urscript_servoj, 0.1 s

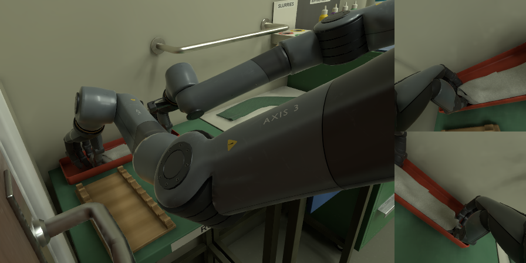R joints 75 0 -88 36 45 -54 79, 732 77 30, 4 -2 -100, 99 -13 4, 17, tips 17 31 123, 25 65 124, 6 64 125, -14 63 121. L joints 45 28 -30 56 24 -54 35, 766 287 28, 3 0 -100, -98 -17 -3, 17, tips 17 -30 123, 25 -64 125, 6 -63 124, -14 -63 121. Torso joints 626. Camera 125 480 425, 66 -58 -48, -69 -72 -7
servoj([1.3125, 0.0050, -1.5312, 0.6237, 0.7922, -0.9454, 1.3728]) # right
rq_move(210) # right
set_thumb([0.017, 0.031, 0.123]) # right
set_index([0.025, 0.065, 0.124]) # right
set_middle([0.006, 0.064, 0.125]) # right
set_ring([-0.014, 0.063, 0.121]) # right
servoj([0.7828, 0.4925, -0.5261, 0.9753, 0.4160, -0.9479, 0.6095]) # left
rq_move(209) # left
set_thumb([0.017, -0.030, 0.123]) # left
set_index([0.025, -0.064, 0.125]) # left
set_middle([0.006, -0.063, 0.124]) # left
set_ring([-0.014, -0.063, 0.121]) # left
set_torso([0.626])

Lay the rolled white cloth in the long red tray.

servoj([1.3119, 0.0132, -1.5289, 0.6360, 0.7888, -0.9488, 1.3752]) # right
rq_move(196) # right
set_thumb([0.016, 0.025, 0.124]) # right
set_index([0.025, 0.066, 0.125]) # right
set_middle([0.006, 0.066, 0.125]) # right
set_ring([-0.014, 0.066, 0.121]) # right
servoj([0.7851, 0.4934, -0.5255, 0.9726, 0.4187, -0.9478, 0.6067]) # left
rq_move(200) # left
set_thumb([0.017, -0.027, 0.123]) # left
set_index([0.025, -0.066, 0.125]) # left
set_middle([0.006, -0.066, 0.124]) # left
set_ring([-0.014, -0.066, 0.121]) # left
